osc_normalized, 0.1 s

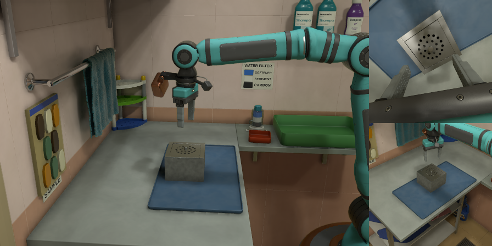R 735 -22 205, 0 0 -100, 32 95 0, 77. Camera 642 1144 607, 8 -94 -33, -100 -8 0

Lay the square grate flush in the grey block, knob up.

[0.001, -0.001, 0.030, 0.000, 0.000, 0.000, -0.40]
